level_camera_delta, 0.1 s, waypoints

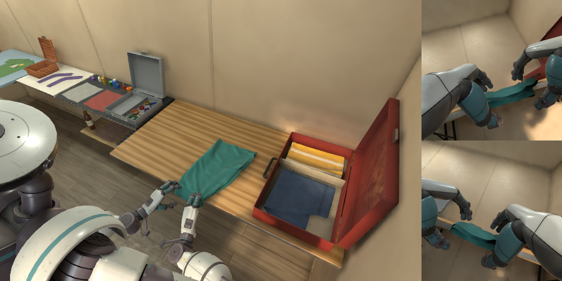R -130 1006 634, 11 51 86, 27 -84 46, 79, tips 21 8 153, 30 107 155, 5 108 155. L -225 1007 691, 70 49 51, -26 85 -46, 79, tips 21 -8 153, 30 -108 154, 5 -108 154. Base. Camera 1006, -3 67 74, 100 4 0

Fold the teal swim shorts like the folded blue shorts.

R513501521500500500501t500500500m500500500 L514500521500500501501t500499500i500500500m500500500 B500500500
